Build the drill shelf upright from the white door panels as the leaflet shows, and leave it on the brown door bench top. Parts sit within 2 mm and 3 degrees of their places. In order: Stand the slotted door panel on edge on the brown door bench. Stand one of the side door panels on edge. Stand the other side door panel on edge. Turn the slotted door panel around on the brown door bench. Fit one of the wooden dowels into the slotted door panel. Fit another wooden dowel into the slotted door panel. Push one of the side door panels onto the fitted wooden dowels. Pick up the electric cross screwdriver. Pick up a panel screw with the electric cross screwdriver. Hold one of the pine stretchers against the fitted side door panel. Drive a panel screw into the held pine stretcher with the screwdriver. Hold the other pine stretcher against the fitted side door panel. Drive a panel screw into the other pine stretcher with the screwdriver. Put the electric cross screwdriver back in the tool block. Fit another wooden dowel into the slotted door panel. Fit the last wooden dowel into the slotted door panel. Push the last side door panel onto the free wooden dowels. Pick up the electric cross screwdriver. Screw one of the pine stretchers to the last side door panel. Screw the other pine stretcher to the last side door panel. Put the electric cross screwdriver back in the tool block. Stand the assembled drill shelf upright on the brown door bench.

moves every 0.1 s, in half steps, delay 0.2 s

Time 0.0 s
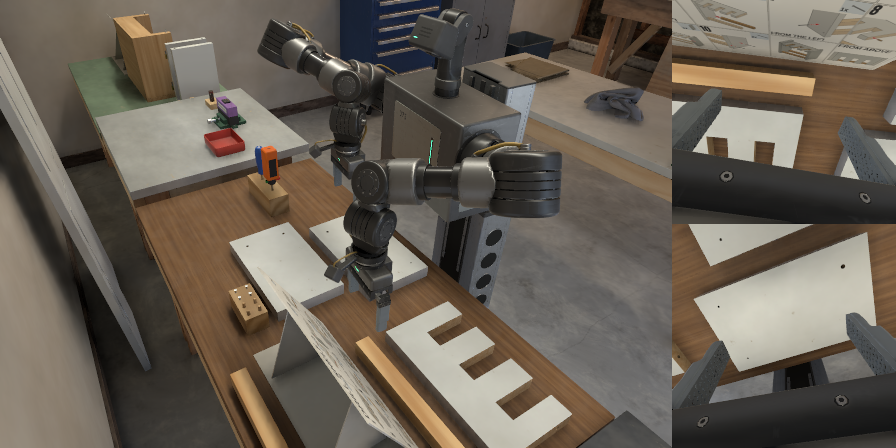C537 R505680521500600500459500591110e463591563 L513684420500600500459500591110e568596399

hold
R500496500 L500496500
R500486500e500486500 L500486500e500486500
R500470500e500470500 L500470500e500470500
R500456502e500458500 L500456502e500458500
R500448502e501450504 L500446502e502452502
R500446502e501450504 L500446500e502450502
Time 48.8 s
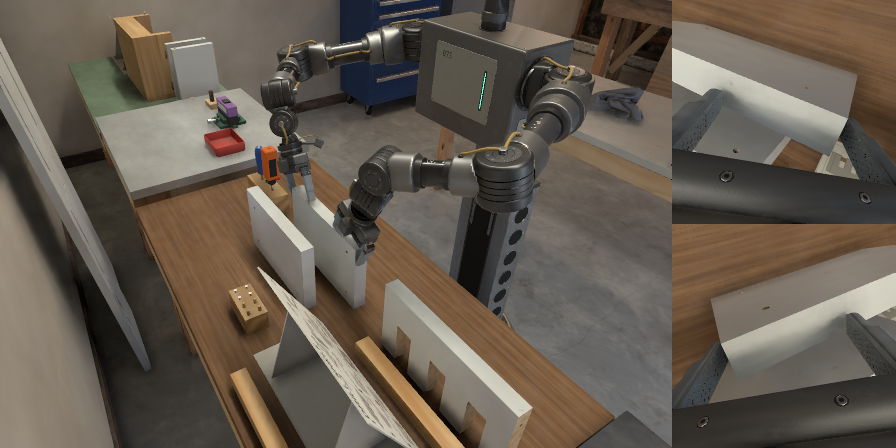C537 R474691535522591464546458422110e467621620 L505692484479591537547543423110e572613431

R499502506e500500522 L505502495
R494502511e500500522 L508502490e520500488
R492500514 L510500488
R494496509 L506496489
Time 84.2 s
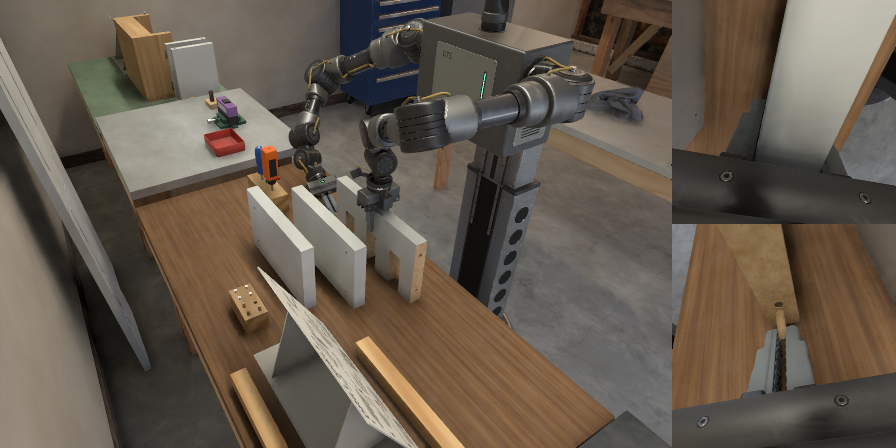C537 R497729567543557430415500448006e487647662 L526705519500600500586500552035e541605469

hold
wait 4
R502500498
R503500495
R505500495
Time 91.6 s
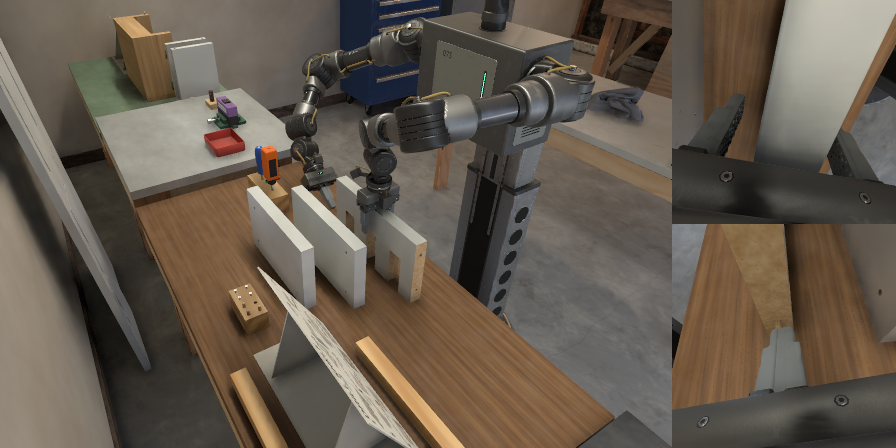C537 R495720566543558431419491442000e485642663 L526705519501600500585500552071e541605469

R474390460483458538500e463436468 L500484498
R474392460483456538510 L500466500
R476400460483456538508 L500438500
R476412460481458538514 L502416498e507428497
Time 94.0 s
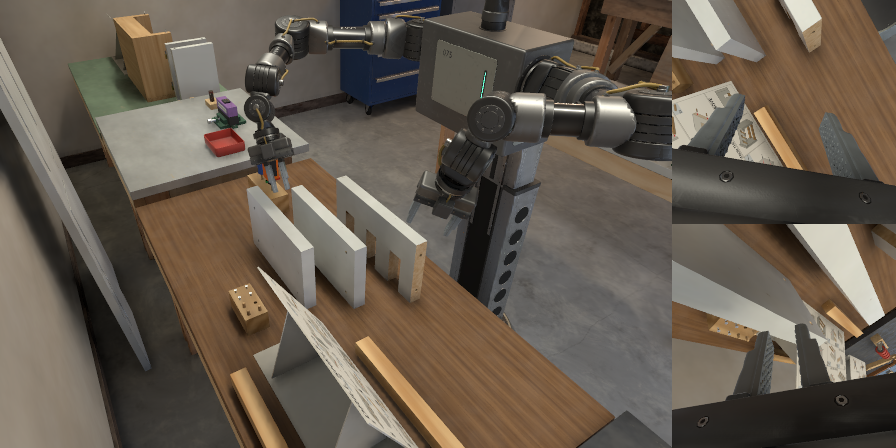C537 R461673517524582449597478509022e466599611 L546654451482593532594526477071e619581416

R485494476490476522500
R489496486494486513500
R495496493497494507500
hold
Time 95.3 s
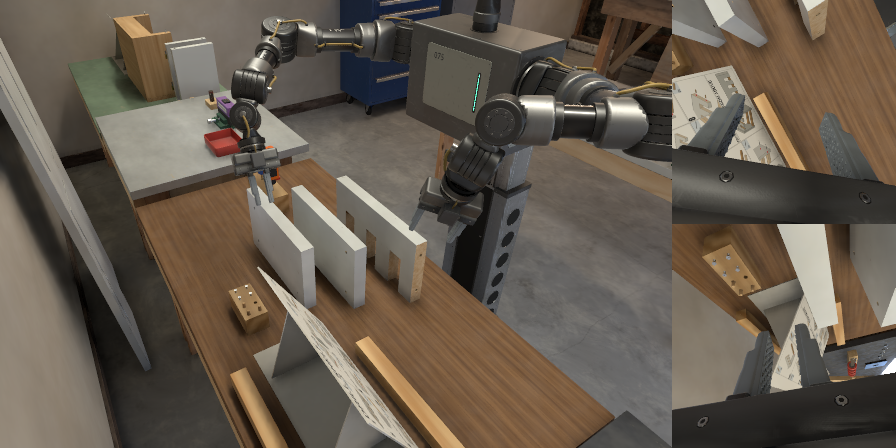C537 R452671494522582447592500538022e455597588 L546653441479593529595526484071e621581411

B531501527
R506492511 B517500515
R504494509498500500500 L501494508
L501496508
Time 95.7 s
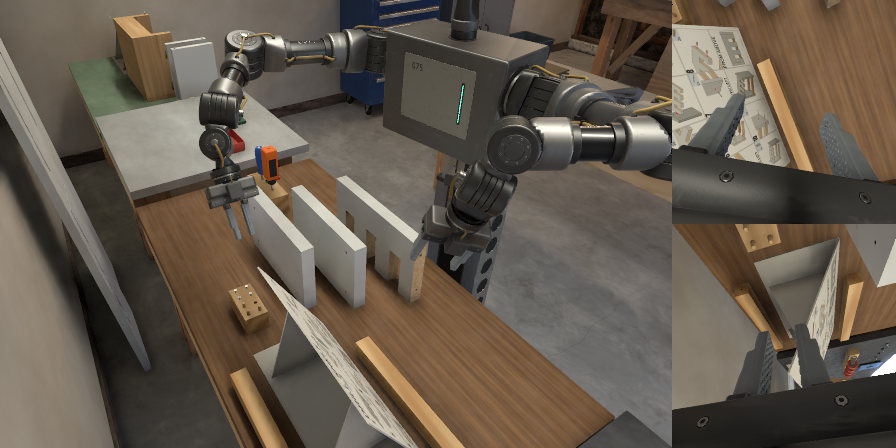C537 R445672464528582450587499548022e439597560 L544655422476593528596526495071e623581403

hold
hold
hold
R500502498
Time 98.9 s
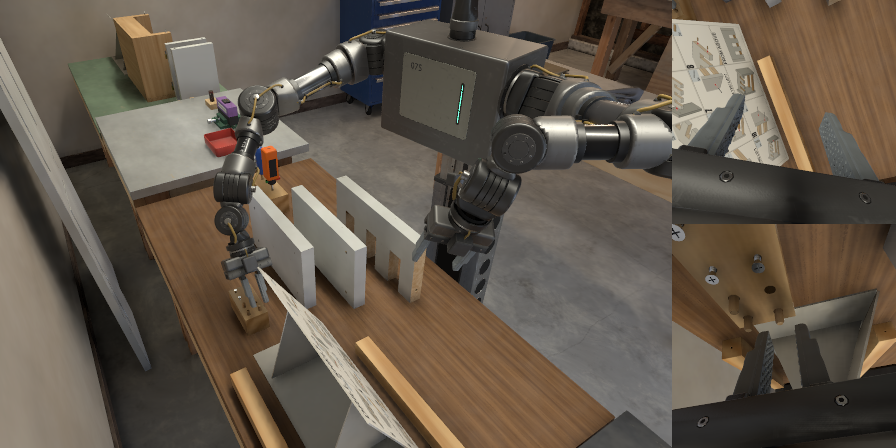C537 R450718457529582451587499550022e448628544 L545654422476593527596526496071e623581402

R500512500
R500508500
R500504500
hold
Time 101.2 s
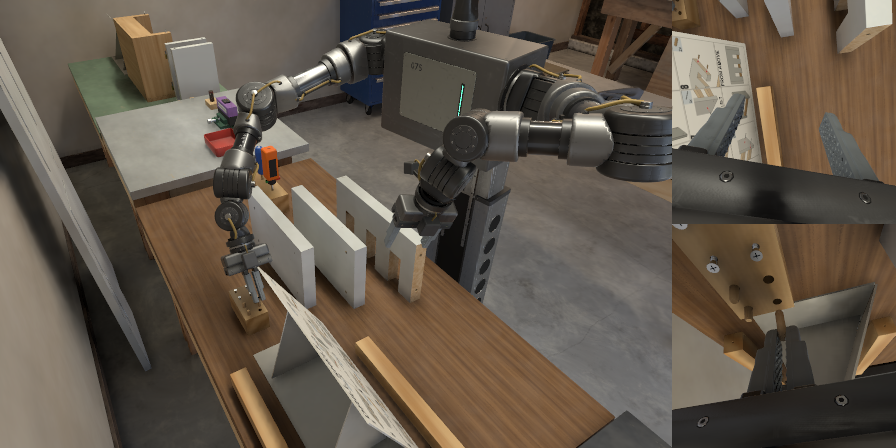C537 R450713457528582450587499549006e446625546 L532660445477594526596517523071e603581402

R512412551523536469500 L430528627510458488500
R513410559526542465500 L433528621510460488500e363512563
R513408559528542464500 L441524607508466490500e386510562
R515412558527542462500 L458518577505474495500
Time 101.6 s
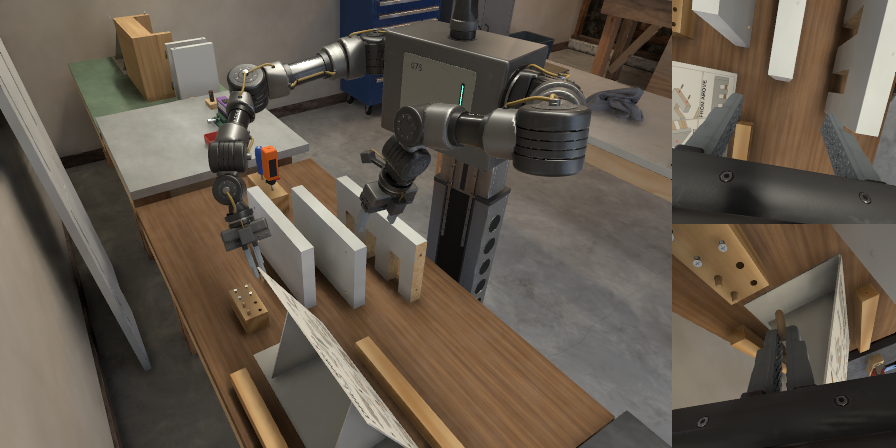C537 R452697464532583453593481530006e440615555 L518666471478594525586506551074e574583410

R515414558527544462500 L471512552504482497500
R517428558527544462500 L488506525504490497500
R517444556527544462500 L496502509502496500500
R515466556529544462500
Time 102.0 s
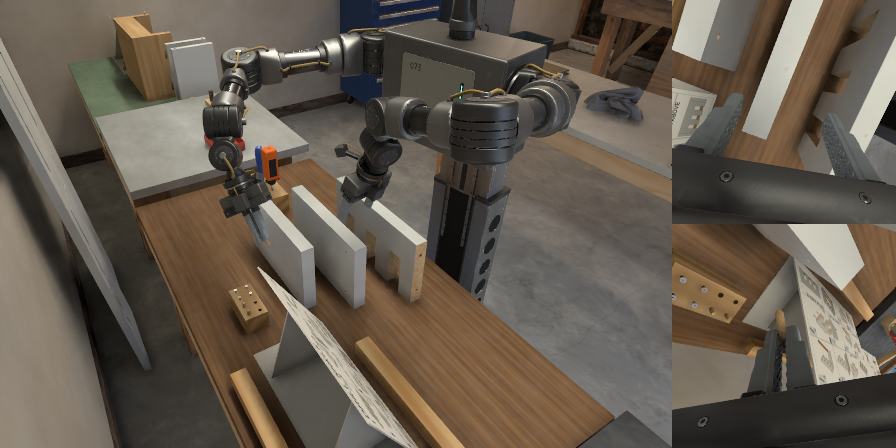C537 R455679476539582457589455496006e435608567 L509670488478594525575500566074e555586421

R513484559530544464500 L500500498
R513494559528544464500e493512558
R515498558525544463500
R514496554525542463500
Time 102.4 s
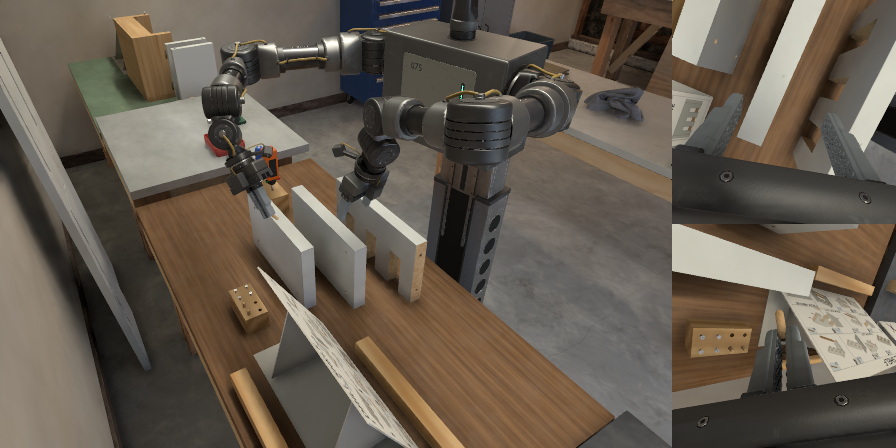C537 R458671487546579459569439461006e433608578 L508670489478594525573499568074e554586422

R515498556526542465500
R512498555526542465500
R512498555528544464500
R512498555528542464500
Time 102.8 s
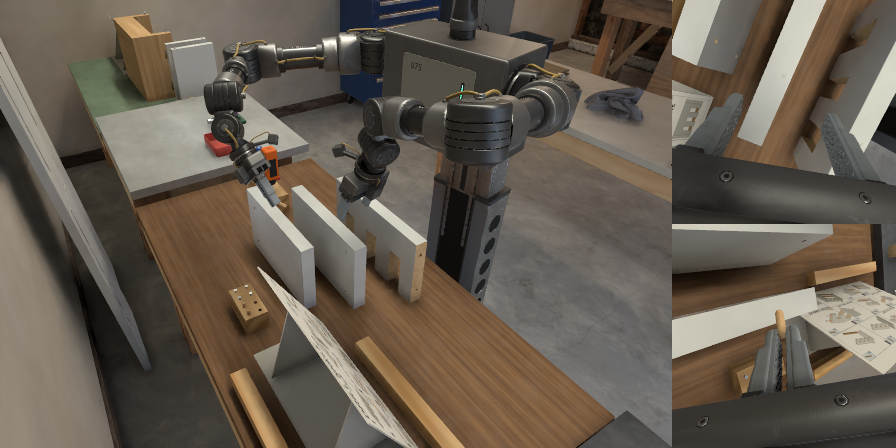C537 R461671499553573457536435433006e432611591 L508670489478594525574499568074e554586422

R512498555526542465500
R512500555526544465500
R512502553526544465500
R512502553526542465500
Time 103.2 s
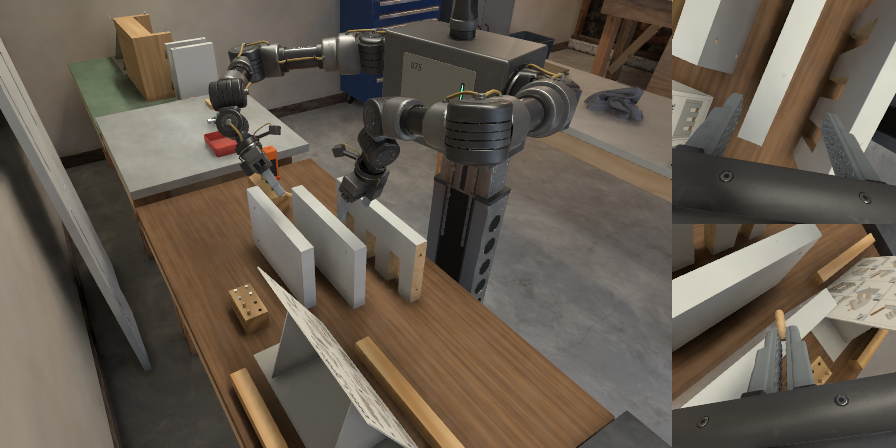C537 R463670510557568454497445417006e434616605 L508670489478594525574499568074e554586422

R510504553526542465500
R510504553526544465500
R510504553526542465500
R510504551524540467500
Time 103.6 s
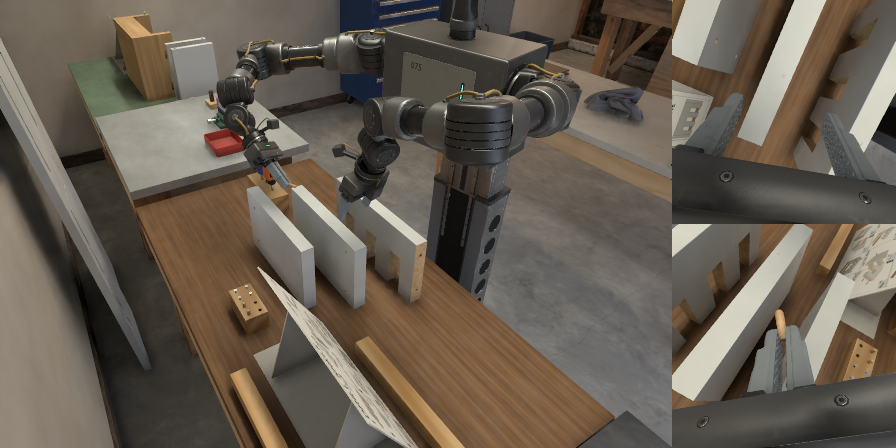C537 R465671519558563448464463414006e438618619 L508670489478594525574499568074e554586422

R509504545521536470500
R506502533516528477500
R504500522512518486500
R502500510507508493500
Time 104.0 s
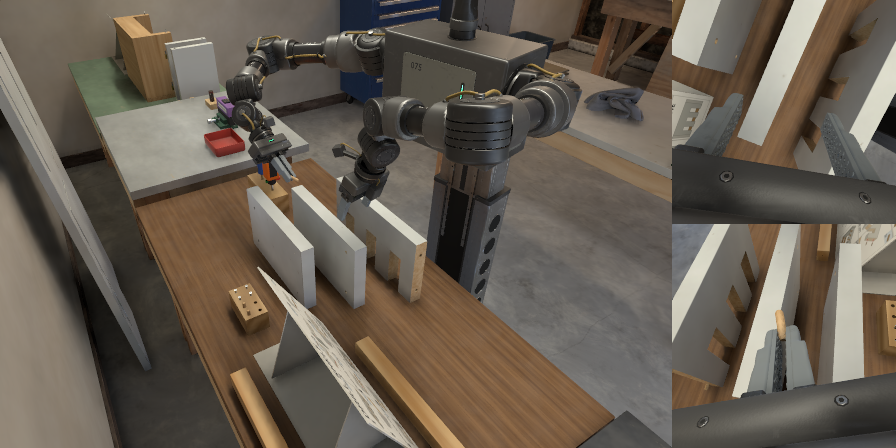C537 R468672531556558441432492427006e443618633 L508670489478594525574499568074e554586422

hold
hold
hold
hold
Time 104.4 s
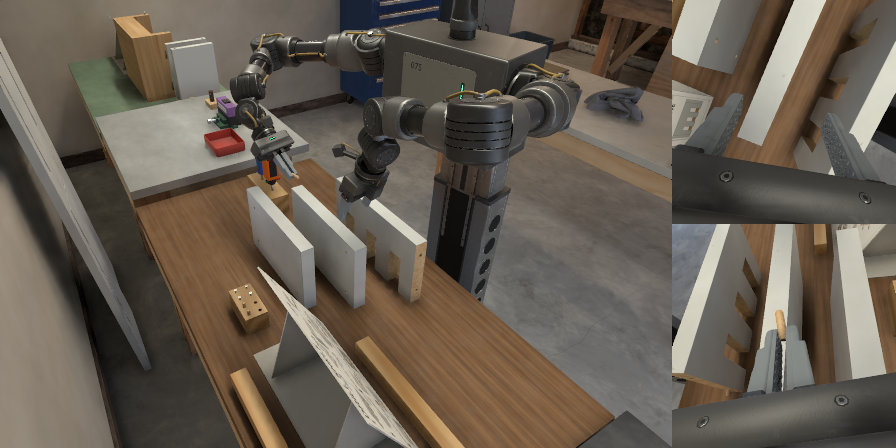C537 R468672534555557439426501433006e445617637 L508670489478594525574499568074e554586422

B496500497
B484500487
B469501472
R508496511 B457502458
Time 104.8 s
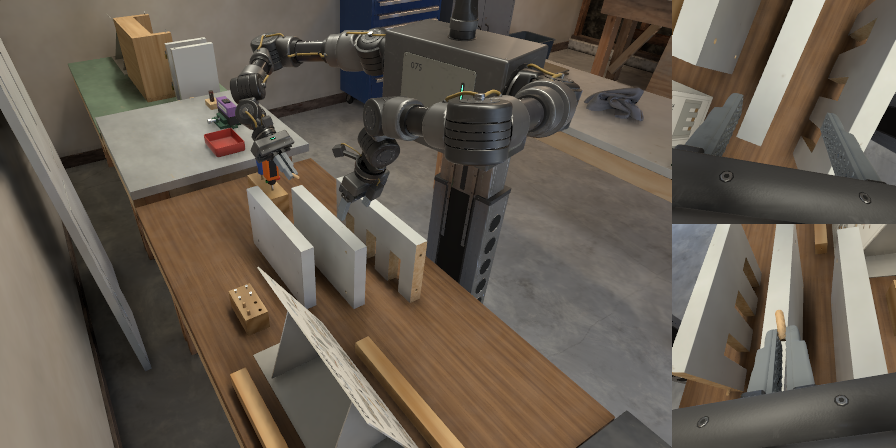C537 R469672534555557439426501433006e446617637 L508671490478594526574499567074e555586423

L509492515 B450502453
R508496511498502502500 L506494511 B450502456
B456502461
B470501472
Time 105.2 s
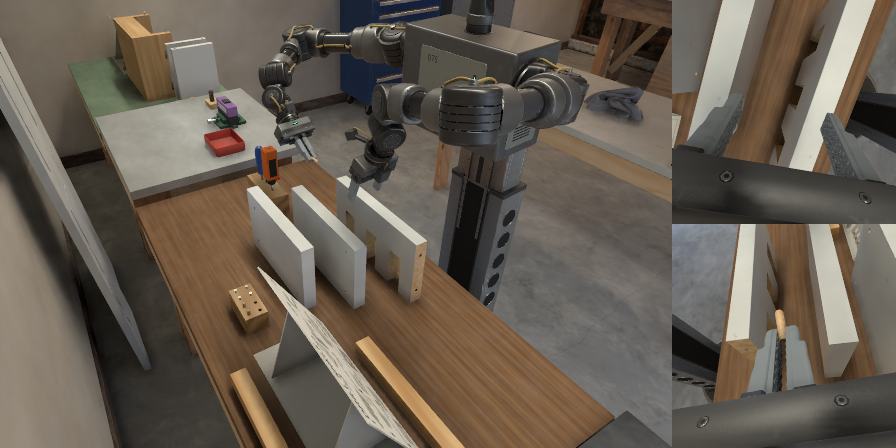C537 R483672562548557433418500442006e468617662 L517670513481594528581499558074e555586437

B485501487
R492504489502498498500
L495504493
hold
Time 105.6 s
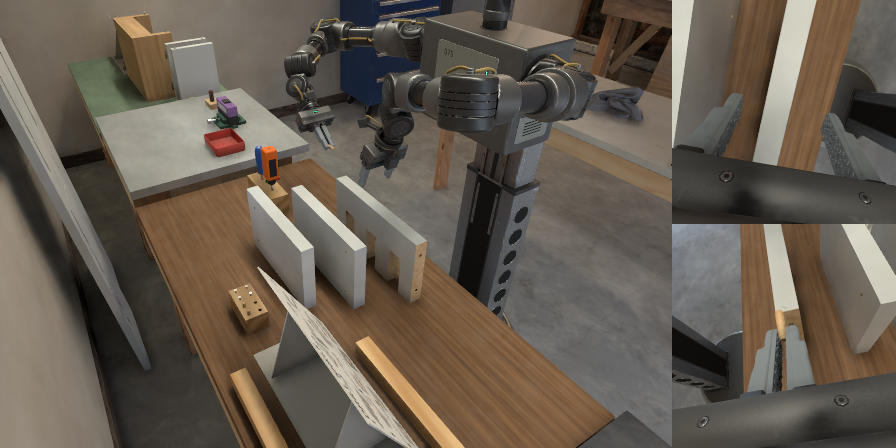C537 R493672576542557430414500449006e489617681 L523670525483594529585500553074e555586449

L504498501
hold
hold
hold
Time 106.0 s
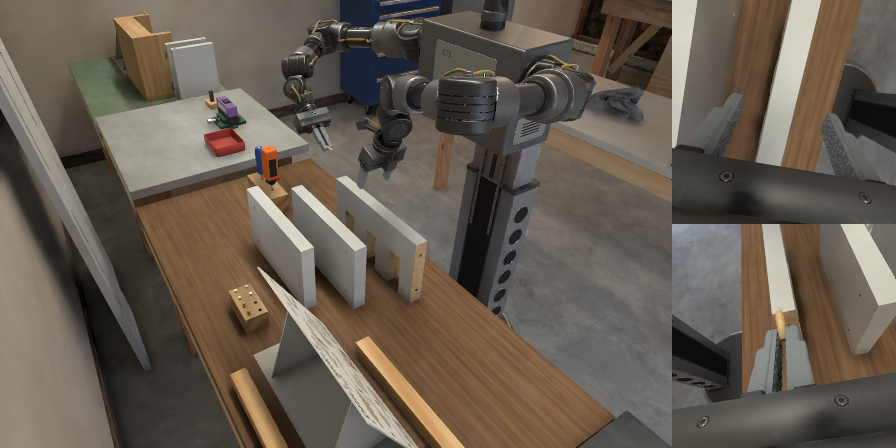C537 R492672575543557430415501448006e488617680 L523670524483594529585499553074e556586449

hold
hold
hold
R506528497 L509498492 B500500500
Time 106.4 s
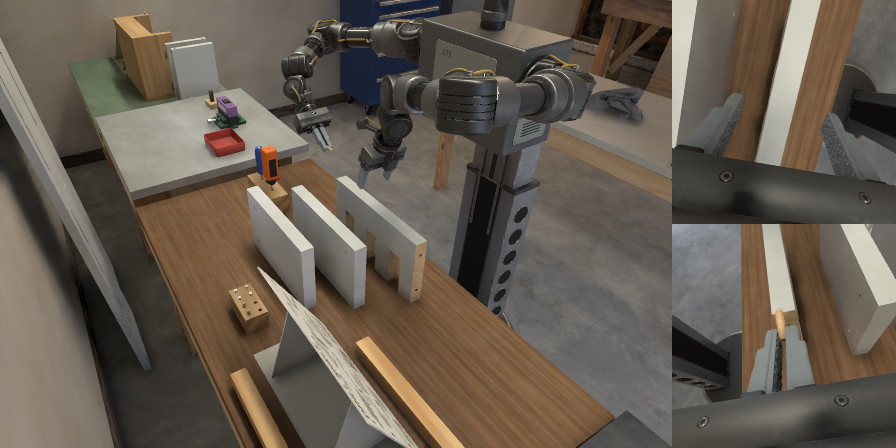C537 R492672574543557430415501448006e488617680 L523670523483594529585499553074e556586449

R509558492 L513500485
R510574488 L512500486
R508568490
R507546495
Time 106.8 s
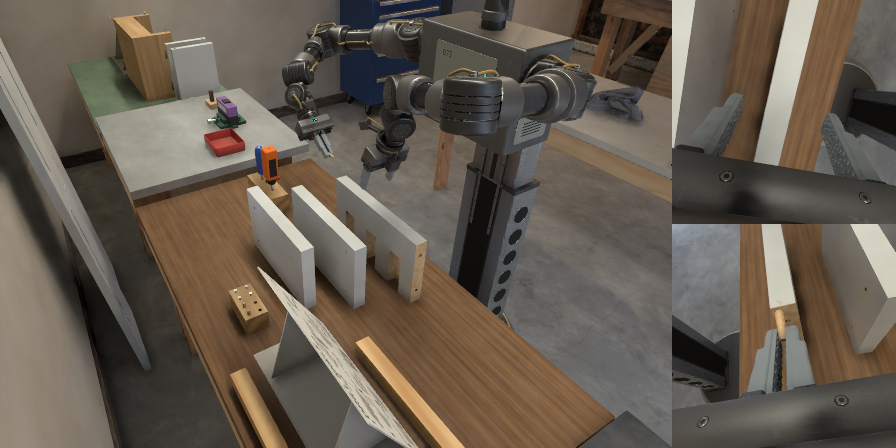C537 R493679573543557430415501448006e488620679 L524670522483594529585499553074e557586447

hold
hold
L500500500
hold
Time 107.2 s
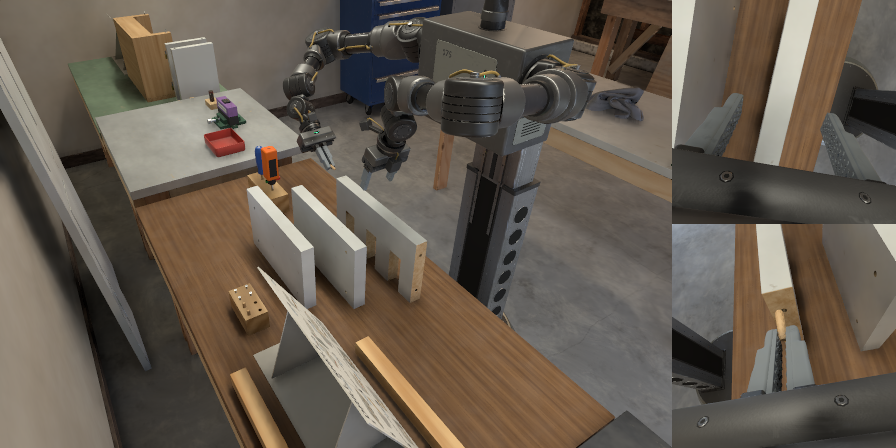C537 R494687572543557430415500448006e487625676 L525670522483594529585499553074e558586447

hold
L502510500495502497500
L504524497489502494500
L503542495479500488500
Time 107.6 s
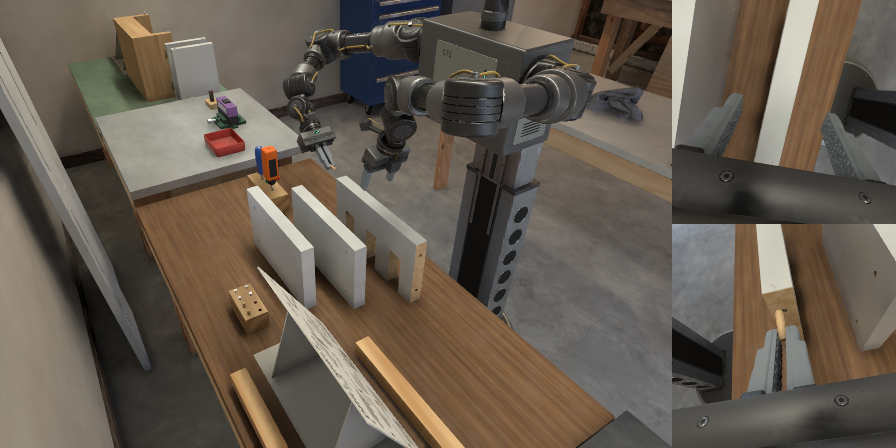C537 R494687572543557430415501448006e487624676 L525670521483594529585499553074e558586447

L505560495470500483500
L505578493468502482500
L505590495470502483500
L505592495479500488500e459552561
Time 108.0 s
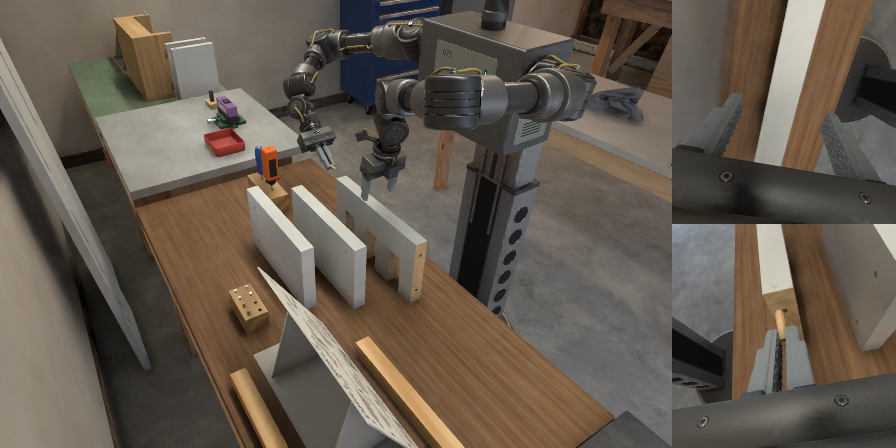C537 R494687572543557430415501448006e487624676 L526680520492599514585500552074e551587455

L505588495486500492500e471552542
L504574497
L502558500
L500540500
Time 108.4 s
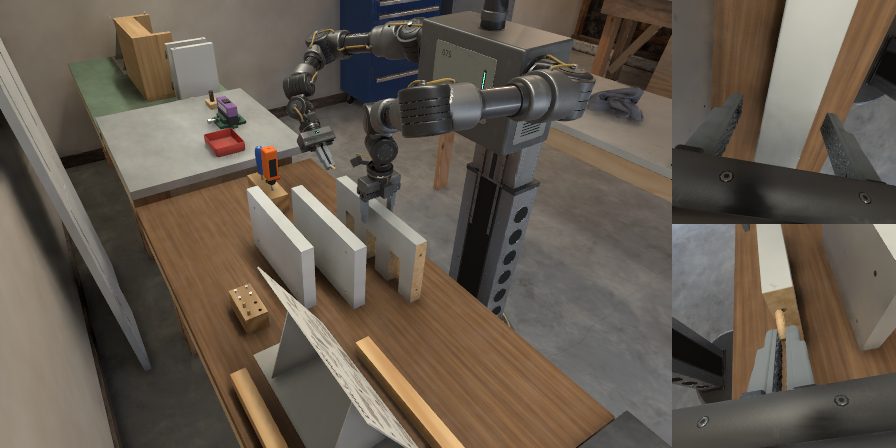C537 R494687572543557430415501448006e487624676 L526698519500600500586500552074e542597468

L500522500
hold
hold
hold
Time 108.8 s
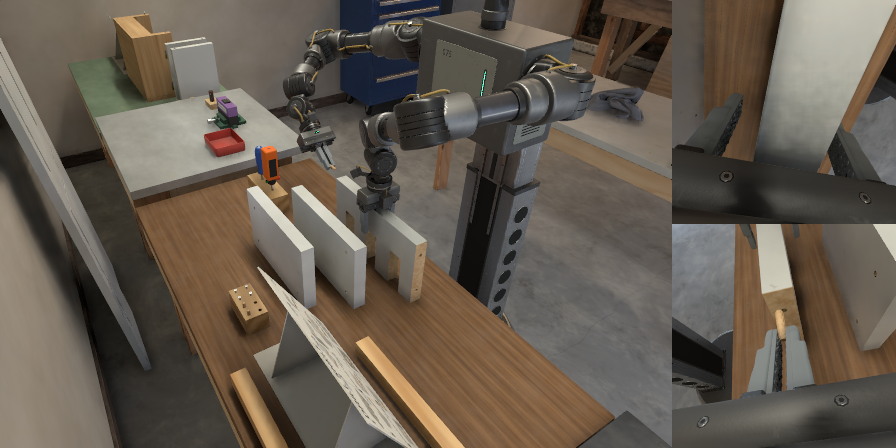C537 R494687572543557430415501448006e487624676 L526705519500600500586500551074e541604470

L500500500500500500460
L500500500500500500460
L500500500500500500460
L500500500500500500460
L500500500500500500460
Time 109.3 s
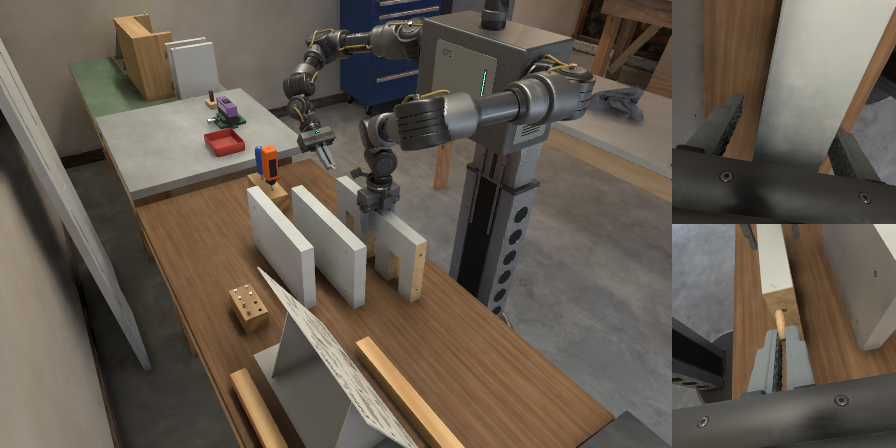C537 R494687572543557430415501448006e487624676 L526706519500600500586500551074e541604470

L502500500500500500462
hold
hold
L502500500
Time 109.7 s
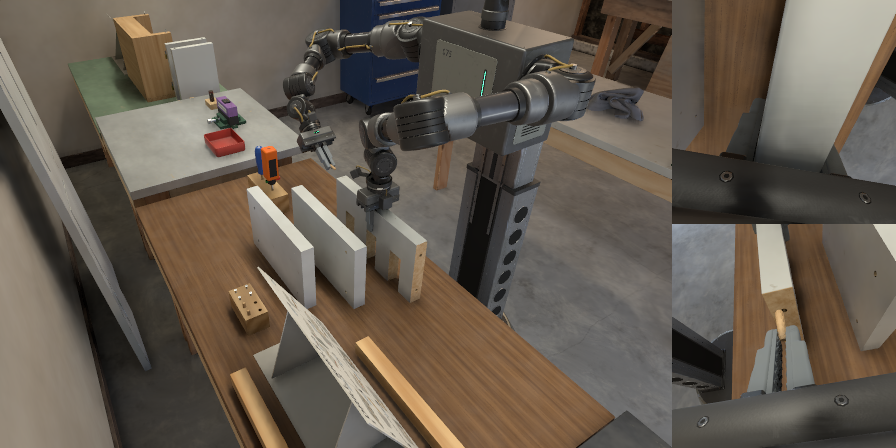C537 R494687572543557430415501448006e487624676 L526706519500600500586500551035e541604470

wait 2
R502504498
R504510497
R507520493
R508528490500502500500
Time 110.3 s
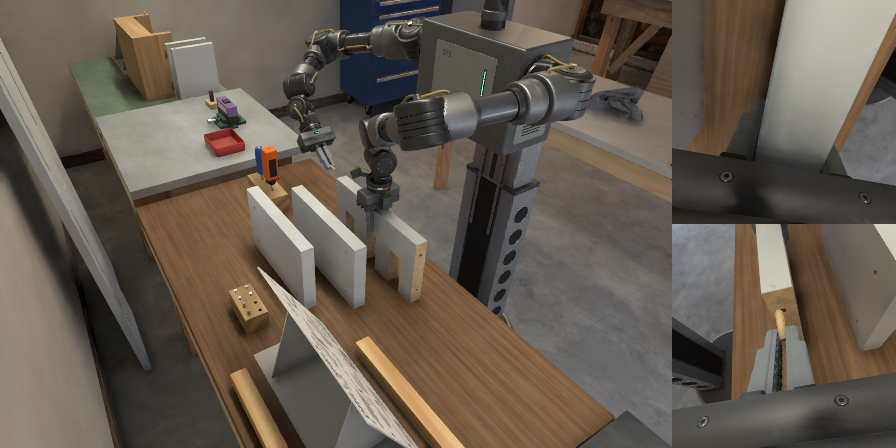C537 R494687572543557430415501448006e487624676 L526706519500600500586500551035e541604470

R510536486
R512538486500502502500
R513536483
R511528484
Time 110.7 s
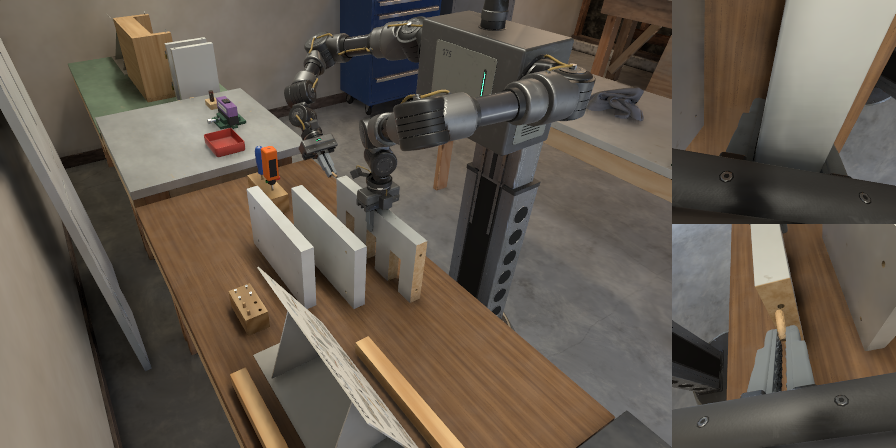C537 R495694570543557430414501448006e487628674 L526706519500600500586500551035e541604470

R512518486
R510510488
R506504491
R505500493
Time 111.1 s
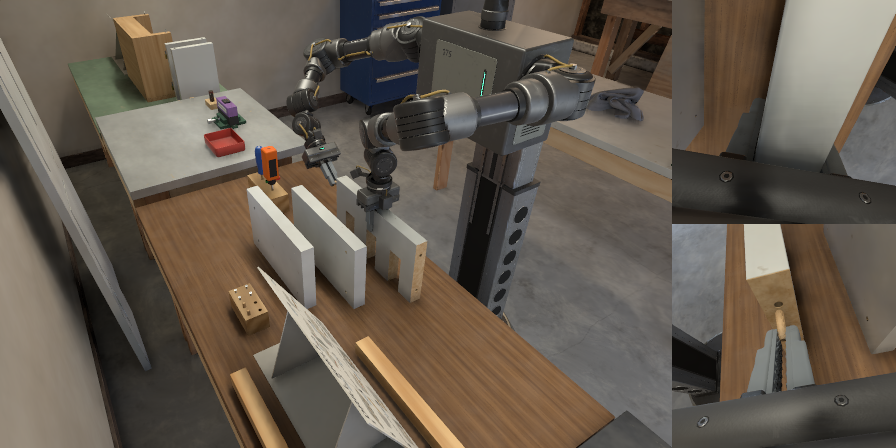C537 R498699567542558430414500449006e486632671 L526706519500600500586500551035e541604470

hold
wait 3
R502500500
R504500497
R503500495
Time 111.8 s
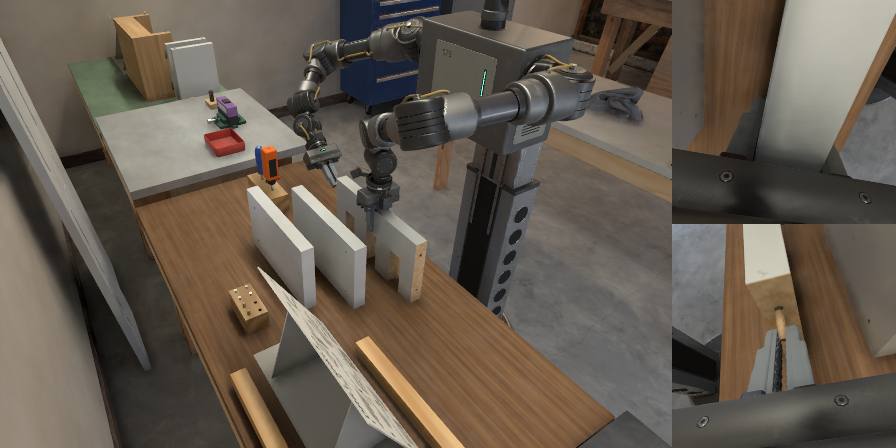C537 R498699566542558430414500449006e486633670 L526706519500600500586500551035e541604470

R505498493498498500500
R505498493
R505500493
R506500491
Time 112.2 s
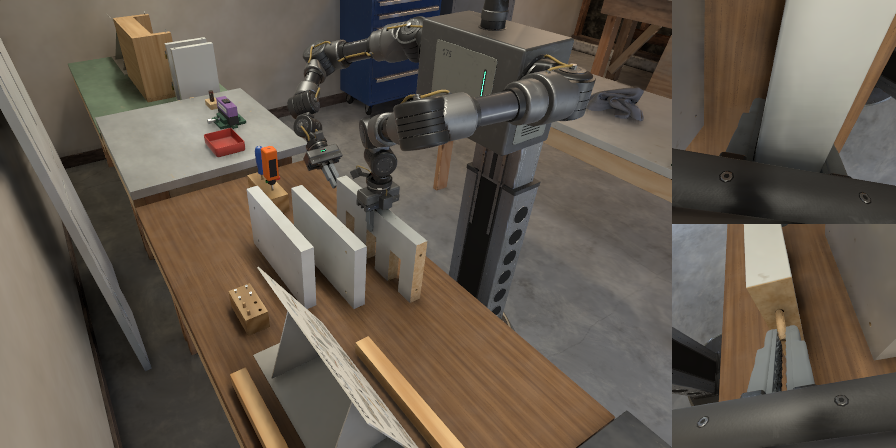C537 R499699565542557430415500448006e485633670 L526706519500600500586500551035e541604470

R508498490 L500500502
R510498488
R512498486 L497500505
R511498484
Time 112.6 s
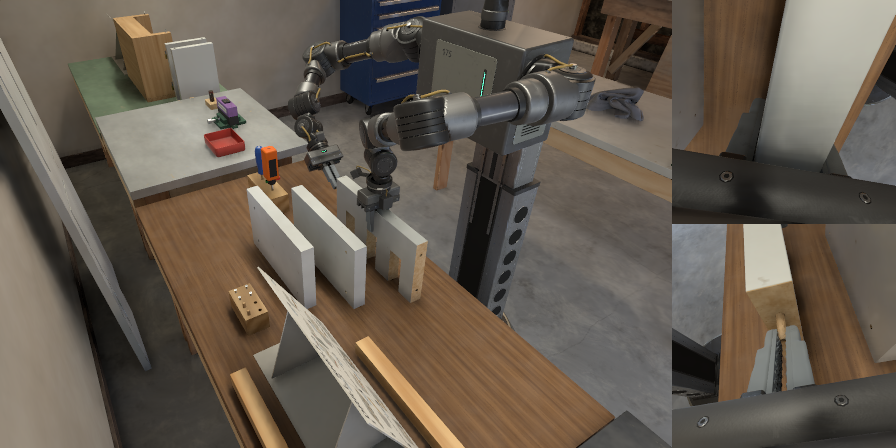C537 R499699564542557430414500448006e485634669 L526706519500600500586500552035e541604469

R511498484 L495500507
R511498484
L494500509
hold
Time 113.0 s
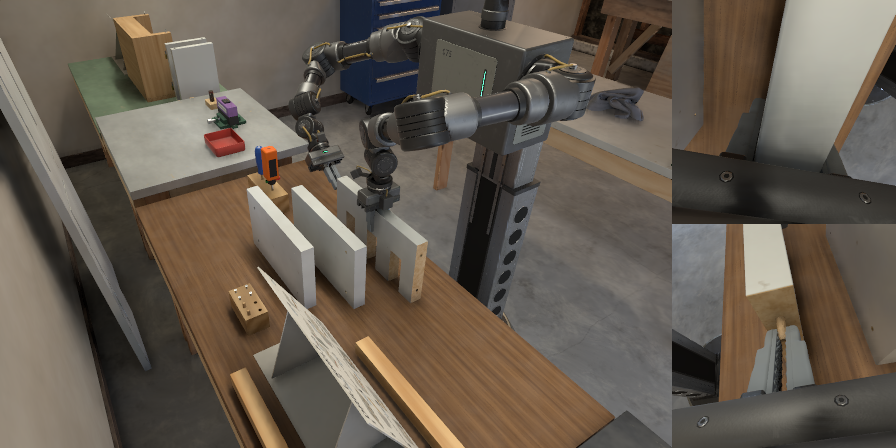C537 R500699563542558430414500448006e485634668 L526706519500600500586500552035e541604469

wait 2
R508498488
R506498491498498498516 L495500507
R503498495
R502500500 L497500505
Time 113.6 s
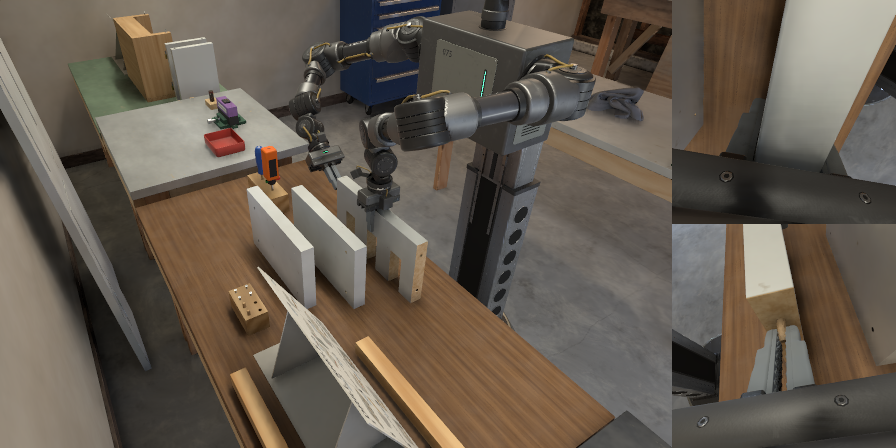C537 R500699563542558430414500448006e485634668 L526706519500600500586500551035e541604469

R495502507 L500500500
R495500507 L502500498
hold
hold
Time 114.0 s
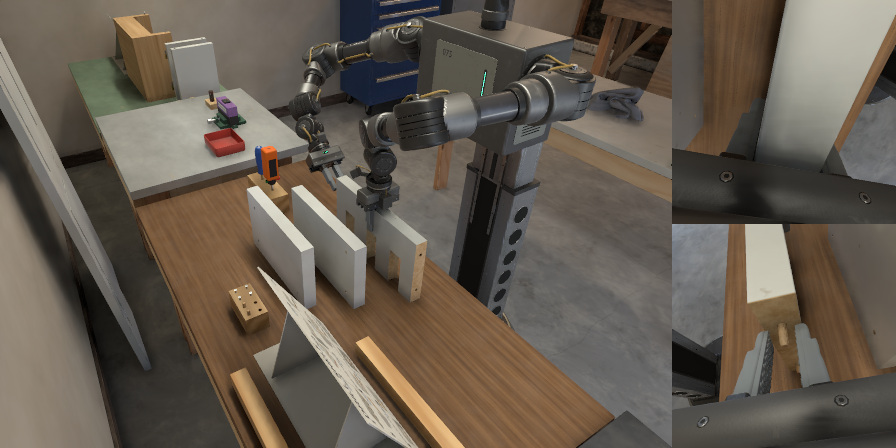C537 R501699562543557430415500448022e485635668 L526706520500600500586500551035e541604470

hold
R500500502
R498500509
R492500514
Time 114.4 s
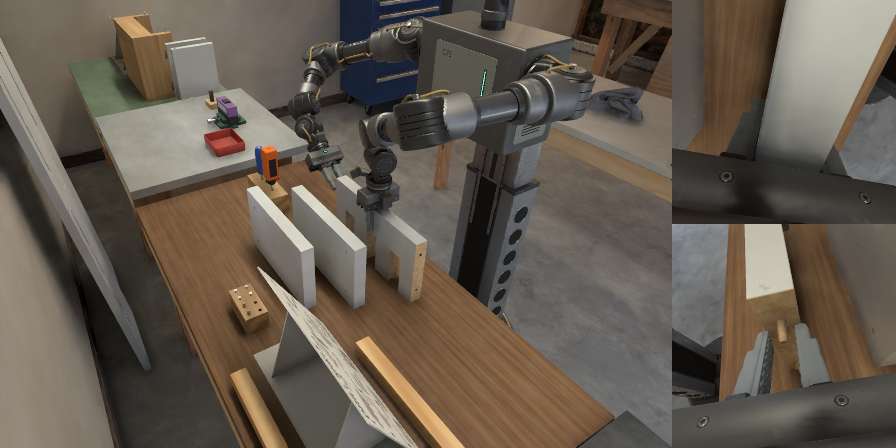C537 R500699563543557430415500448022e485634668 L526706520500600500586500551035e541604470

R489500516
R489500516
hold
R499498504
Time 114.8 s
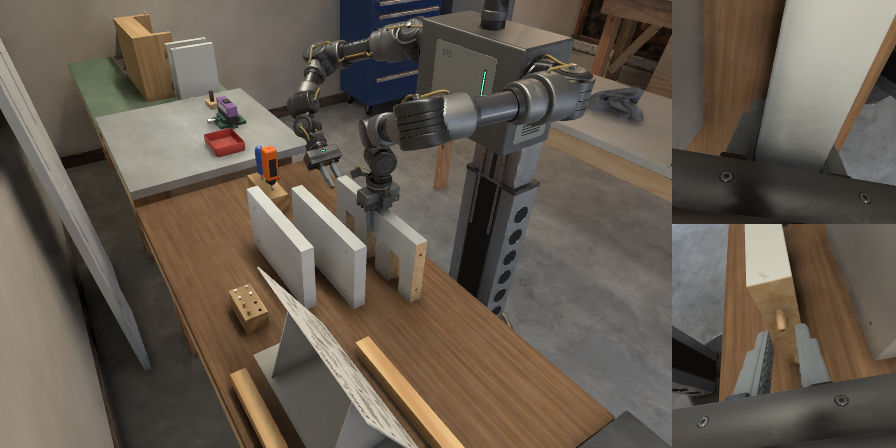C537 R498699566543557430415500448022e485633670 L526706520500600500586500551035e541604470

hold
R500500500500500500478
hold
hold
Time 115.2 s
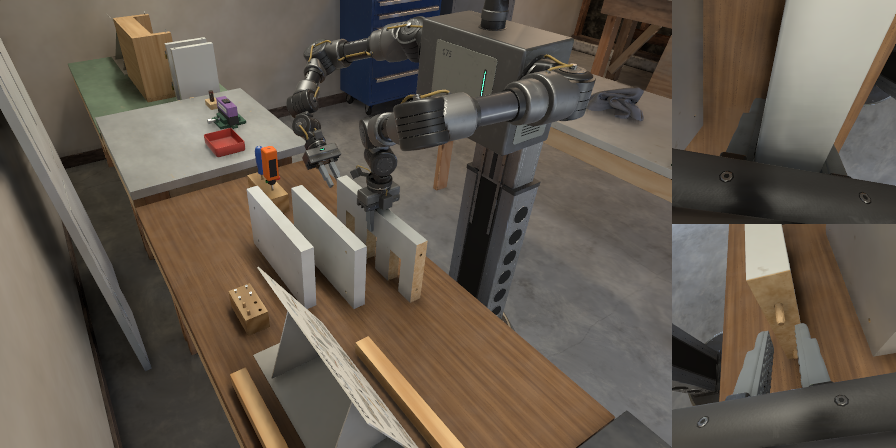C537 R498699567543557430415500448022e486633671 L526706520500600500586500551035e541605470

hold
hold
hold
hold
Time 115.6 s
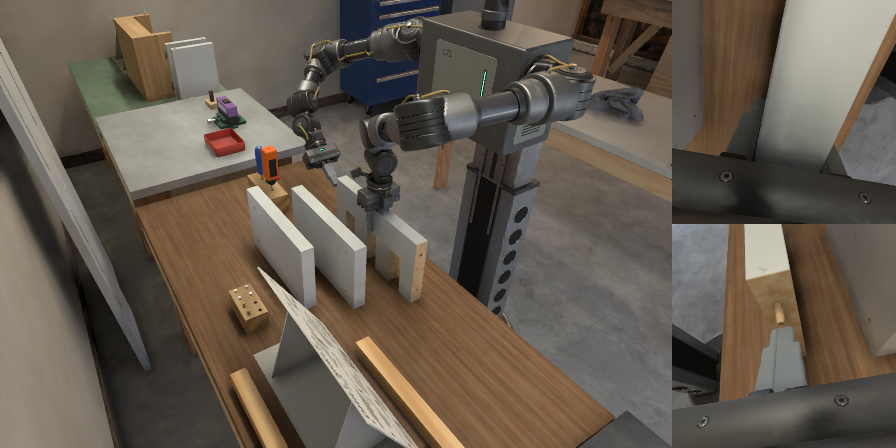C537 R498699567543557430415500448000e486633671 L526706520500600500586500551035e541605470

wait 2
R502500498
R503500495
R504500491 L498500500
R506498489
R508498486 L497500505
R511498484 L495500507
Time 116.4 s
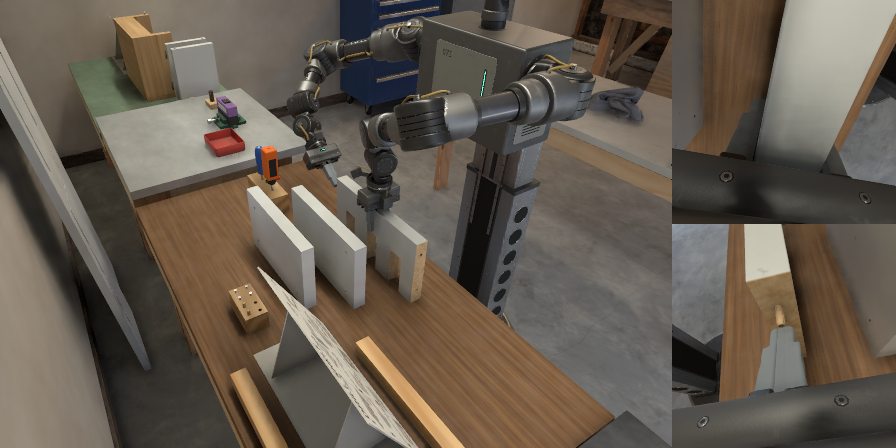C537 R498699566543557430415500448000e486633670 L526706520500600500586500551035e541605469

R514500479e492502487 L492500510
R518500474 L490500514
R519500472 L489500516
R519500470 L487500519
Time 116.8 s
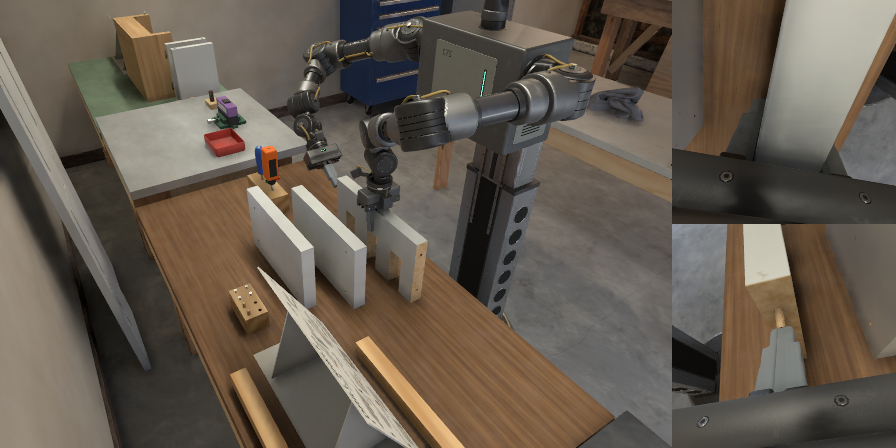C537 R499699565542558430414500448000e485633670 L526706520500600500586500551035e541605469

R519500472
R519500472 L486500521
hold
hold
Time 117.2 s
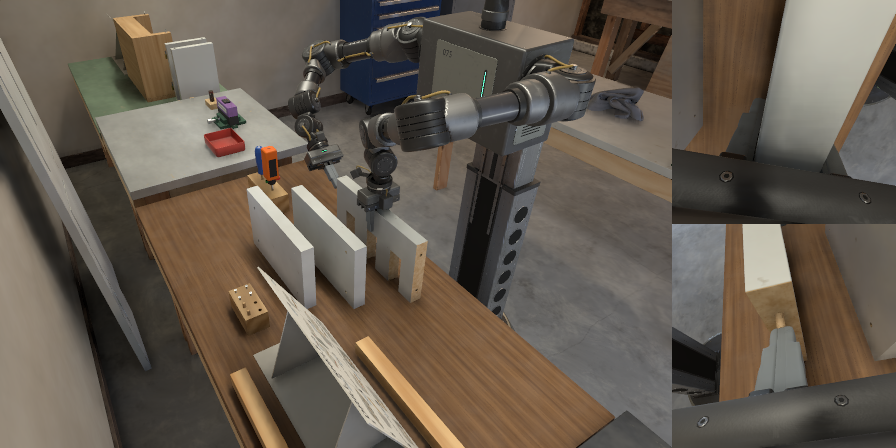C537 R499699564542559431414500449000e484633669 L526706520500600500586500551035e541605469

R518500474 L488500521
R516500477 L489500518
R513500483 L490500514
R508498490 L494500511
R500494500 L495500507
R494486509496498499500 L498500502500500500531
R485476515494490503500 L500500500500498498500
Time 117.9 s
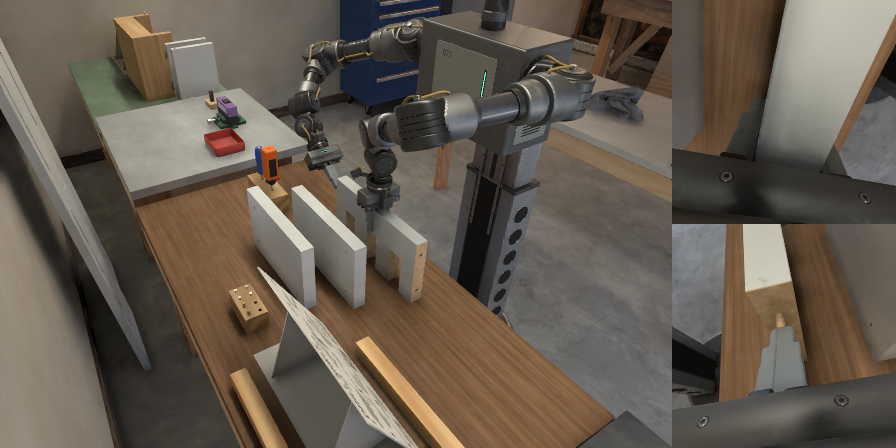C537 R499699564542558430414500448000e485633669 L526706520500600500586500551035e541605469

R478470514493482507500 L502500498500498498537
R473464499492468514500
R475462484489458518500 L502500498
R476460472486450523500
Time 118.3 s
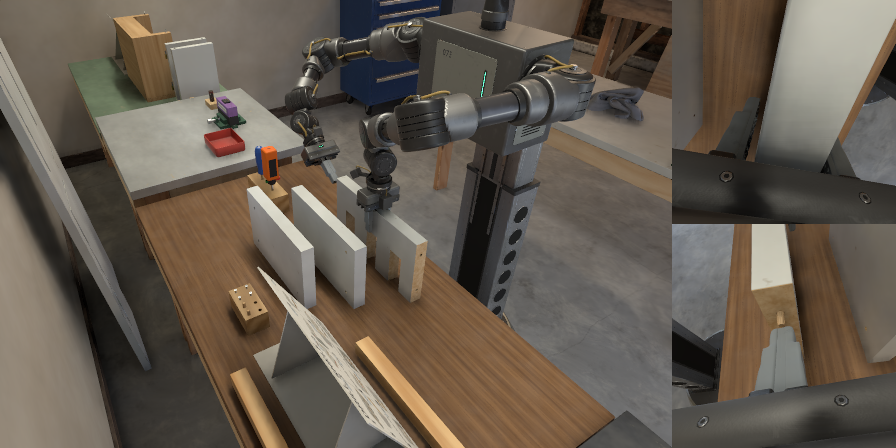C537 R497695567545557431418496443000e484630670 L526705520501600500585499552052e541605469

R476460470486446523500 L502498500
R476460468486444525500 L502488500
R476462468484444525524 L500472500
R476466468484444525500 L500448500e503454495
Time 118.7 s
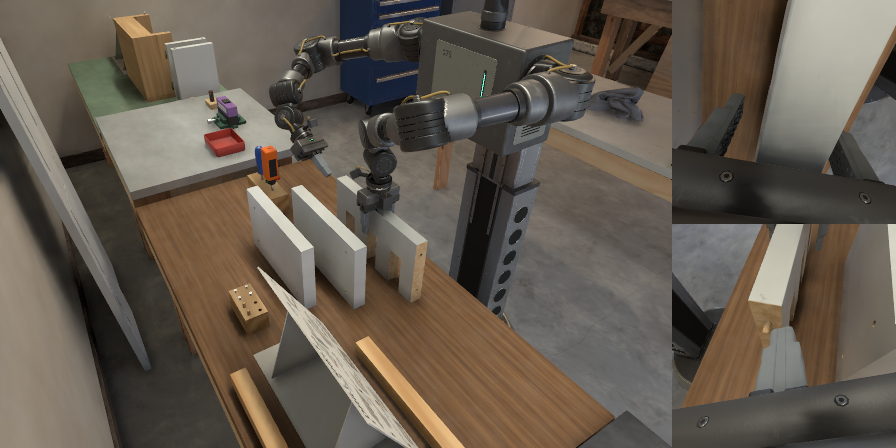C537 R492687563557559443442480421000e477626658 L527705519501600500585499552072e541605469

R474472470486444525540 L500428498e507438493
R474480468486444525540 L502414491502502502500e515428485
R472488469484444525540 L506408480502506502500
R472496469484444525540e487438390 L512414457503514506500
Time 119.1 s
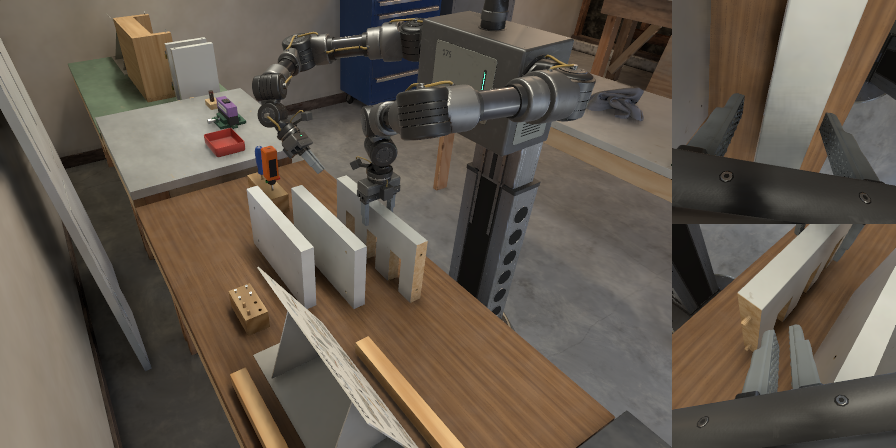C537 R486681557565565460481464409019e468618639 L526696519501600500585499552072e542597469

R472500469486444525529e499428386 L520426433505522507500
R471500467486444525500e503430387 L528438409508530511500
R469500467485444527500e513440396 L533448392511536514500
R469496467485444527500 L535454385511538516500
